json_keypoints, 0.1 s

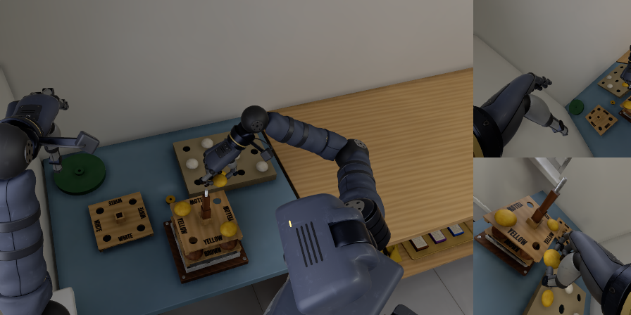R 470 -224 163, 0 0 -100, 38 93 0, 24, tips 17 20 107, 17 73 107, 6 45 63, -10 42 56, -22 41 51. L 550 141 594, 24 -24 -94, -67 67 -34, 96, tips 15 12 123, 21 -106 124, 4 -106 125, -13 -107 122, -28 -104 102. Base. Camera -2 390 1199, 36 -53 -77, -78 -63 7
{"right": {"points": [469.9, -224.0, 283.2, 462.3, -244.4, 163.1, 478.7, -203.9, 163.2], "thumb": [16.6, 20.0, 106.7], "index": [16.6, 72.7, 107.2], "middle": [6.2, 44.8, 63.0], "ring": [-10.3, 41.7, 56.1], "little": [-21.6, 40.9, 51.1]}, "left": {"points": [521.6, 169.0, 706.7, 511.6, 179.2, 574.1, 588.9, 102.0, 613.1], "thumb": [15.0, 12.0, 123.1], "index": [21.1, -105.7, 124.2], "middle": [4.0, -106.2, 125.3], "ring": [-12.6, -106.9, 121.5], "little": [-28.1, -104.4, 102.2]}, "base": [0.0, 0.0, 0.000]}

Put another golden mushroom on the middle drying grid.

{"right": {"points": [450.6, -195.4, 288.5, 446.8, -209.2, 168.5, 455.3, -181.9, 168.5], "thumb": [16.6, 26.8, 105.3], "index": [17.4, 66.3, 105.1], "middle": [6.2, 44.8, 62.9], "ring": [-10.0, 41.6, 56.5], "little": [-21.2, 40.8, 51.1]}, "left": {"points": [521.3, 168.7, 706.9, 511.3, 178.8, 574.4, 588.6, 101.6, 613.4]}}
